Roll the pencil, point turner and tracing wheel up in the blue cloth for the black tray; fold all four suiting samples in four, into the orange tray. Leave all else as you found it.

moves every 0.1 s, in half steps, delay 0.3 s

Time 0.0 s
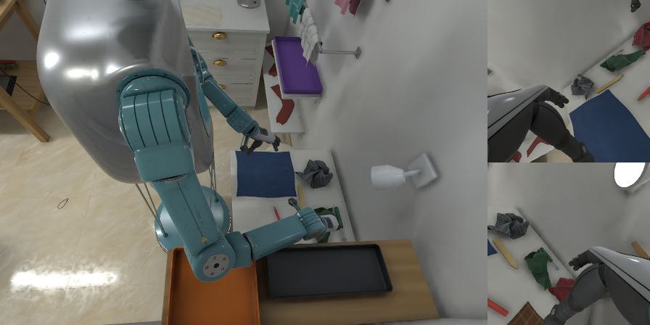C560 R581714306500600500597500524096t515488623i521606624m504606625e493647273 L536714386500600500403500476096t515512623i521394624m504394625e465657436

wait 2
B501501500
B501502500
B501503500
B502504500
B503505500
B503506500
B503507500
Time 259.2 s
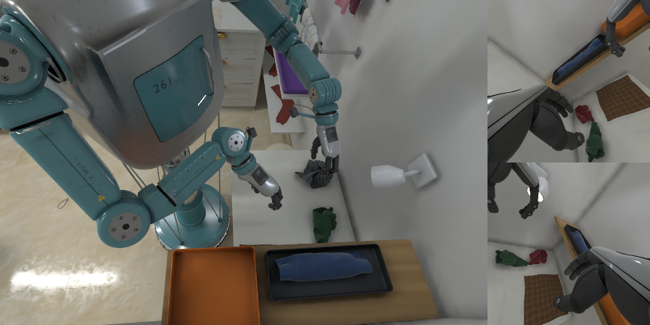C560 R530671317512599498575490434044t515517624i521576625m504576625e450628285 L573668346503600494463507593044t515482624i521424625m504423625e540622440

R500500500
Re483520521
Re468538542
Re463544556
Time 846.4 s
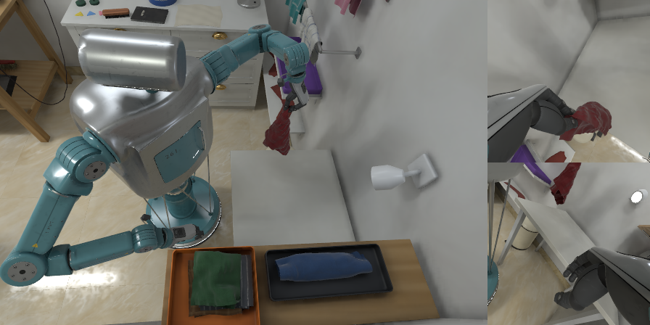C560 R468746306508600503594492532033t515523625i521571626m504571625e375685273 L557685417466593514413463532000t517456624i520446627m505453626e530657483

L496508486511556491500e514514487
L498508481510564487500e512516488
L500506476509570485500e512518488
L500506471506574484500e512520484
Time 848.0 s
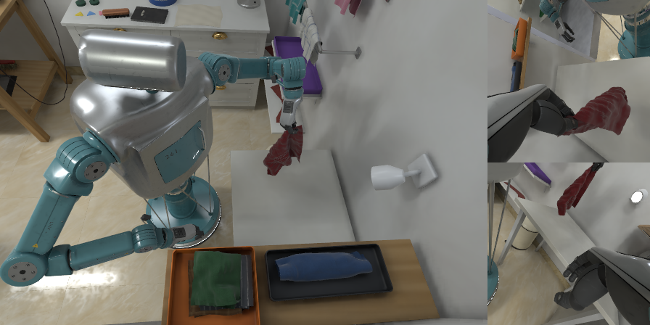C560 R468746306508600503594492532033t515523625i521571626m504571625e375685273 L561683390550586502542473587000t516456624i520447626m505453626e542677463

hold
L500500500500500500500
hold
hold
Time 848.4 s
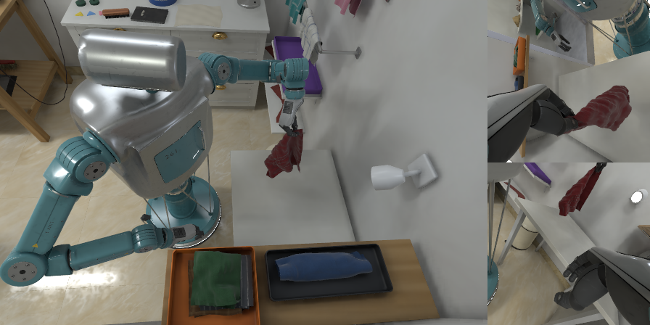C560 R468746306508600503594492532033t515523625i521571626m504571625e375686273 L561682387552585495551474582000t516457624i520447626m505453626e543678461

hold
L500500496 B500500501
L500500491500502500500 B499501503
L501500488 B499501505
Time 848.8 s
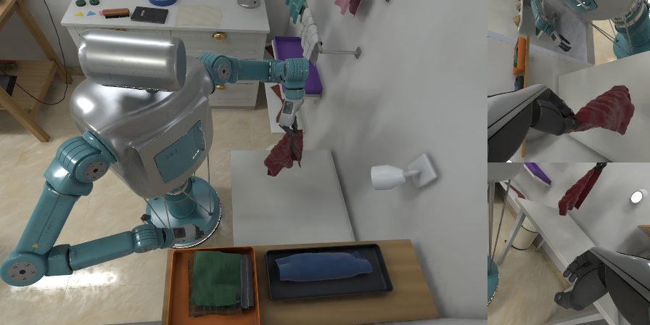C560 R468746306508600503594492532033t515523625i521571626m504571625e375685273 L561682387552585495550474583000t516457624i520447626m505453626e543678461

L501500487500502500500 B499501507
L500500480500504500500 B498501508
L500500476500504500500 B498502510
L499500474500506500500 B498502512
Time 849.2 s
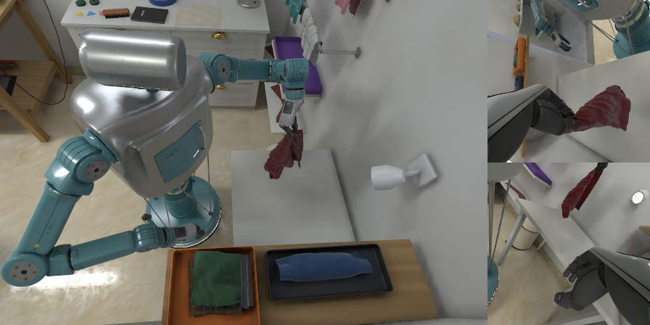C560 R469746307508600503594492533033t515523625i521571626m504571625e377685273 L561682387552585495550474583000t516457624i520447626m505453626e543677461

L502500469500506500500 B497502513
L502500464500506500500 B497503514
L499500463498506501500 B497503516
L500502461498508501500 B496503517
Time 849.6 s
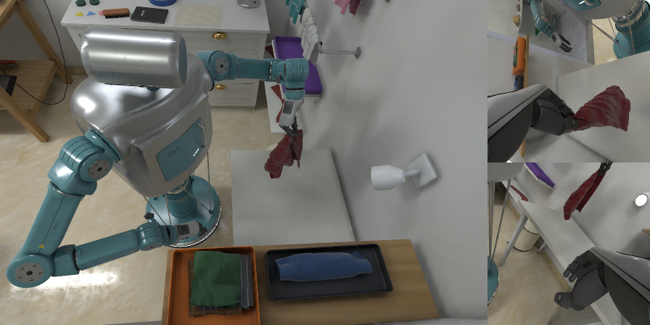C560 R472746310508600503593492537033t515523625i521571626m504571625e380686272 L561682386552585496550474582000t516457624i520447626m505453626e544677461

L503500457499508498500 B496503518
L501498454499508498500 B496504519
L501500452500508500500 B496504521
L501500452500510500500 B496504522
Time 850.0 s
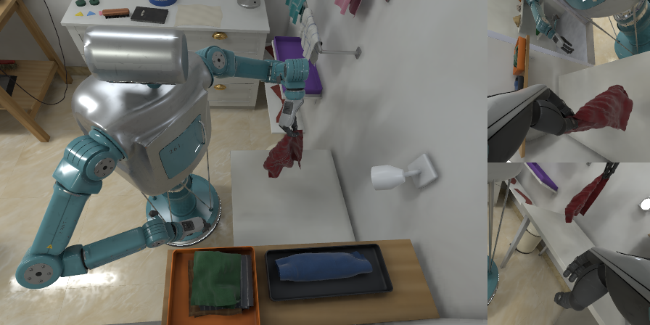C560 R475746313508600504591492541033t515523625i521571626m504571625e386686272 L561682386552585495550474583000t516457624i520447626m505453626e543678460

L502500449500510500500 B495504522
L500500445500510500500 B495504522
L500500445498510501500 B495504523
L502498445497510499500 B495504524
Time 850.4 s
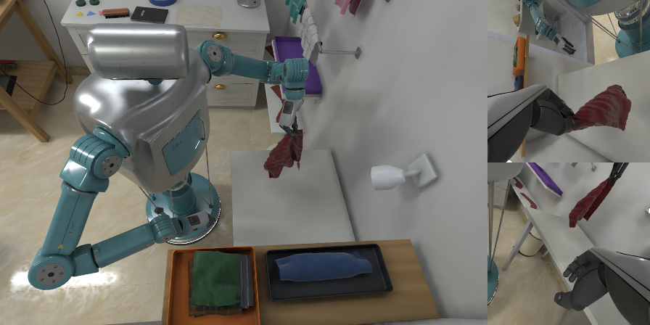C560 R479746319507600504588492547033t515523625i521571626m504571625e393686271 L561682387552585495550474582000t516457624i520447626m505453626e542679459

L501500443499510498500 B495504524
L499500444500510500500 B495504524
L501500443500510500500 B495504525
L501500443500510500500 B495504525
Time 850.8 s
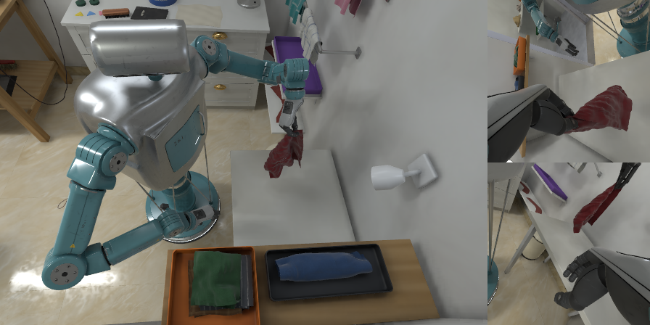C560 R483746325507600505584492553033t515523625i521571626m504571625e401686271 L561682387552585495550474583000t516457624i520447626m505453626e540679459

L501500443500512500500 B495504524
L502498445500510500500 B495504523
L501498447499510498500 B495504523
L499500448498510501500 B495504523
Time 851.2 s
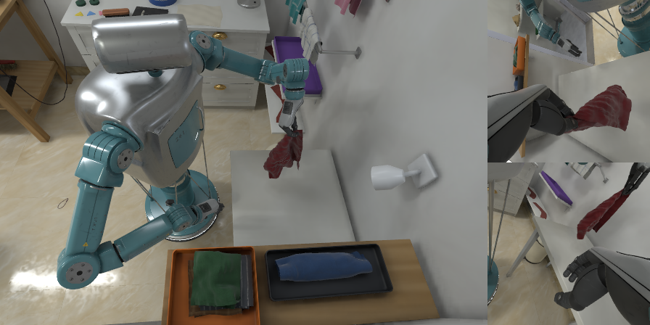C560 R487746331507600505580492559033t515523625i521571626m504571625e409686272 L561682386552585495550474582000t516457624i520447626m505453626e537678459

L501500447498510501500 B496504522
L502500449500508500500 B496504521
L501500454499508498500 B496504520
L500500456499508498500 B496504519
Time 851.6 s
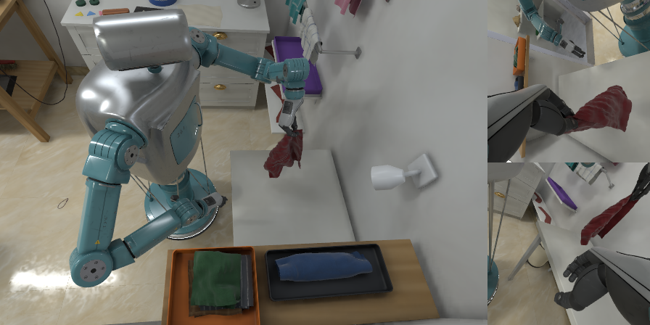C560 R491746338506600506575492565033t515523625i521571626m504571625e416686273 L561682386552585495550474582000t516457624i520447626m505453626e533676459

L499500459500508500500 B496503518
L500500461500508500500 B496503517
L501500462500506500500 B497503516
L501498467500506500500 B497502514
